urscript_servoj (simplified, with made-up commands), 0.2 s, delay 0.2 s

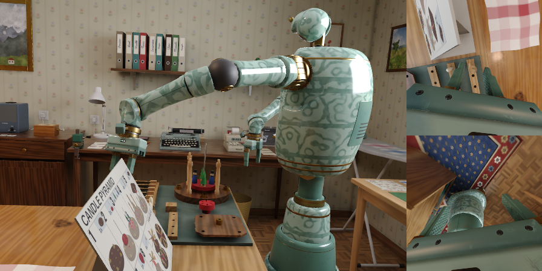R joints 75 36 -114 100 -132 71 -126, 370 -173 86, 0 1 -100, 0 -100 -1, 110. L joints 75 83 -101 62 101 -77 118, 292 743 195, -11 33 -94, 94 33 0, 39. Torso joints 454. Base. Camera -485 1351 483, 61 -78 -15, -78 -62 5
right: servoj([1.3115, 0.6246, -1.9872, 1.7525, -2.3021, 1.2355, -2.1960])
right: rq_move(0)
left: servoj([1.3054, 1.4410, -1.7549, 1.0857, 1.7626, -1.3410, 2.0561])
left: rq_move(165)
set_torso([0.454])
set_base([0.000, 0.000, 0.0000])

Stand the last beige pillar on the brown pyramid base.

left: servoj([1.2404, 1.3928, -1.7790, 1.0286, 1.7698, -1.2430, 2.0277])
left: rq_move(182)
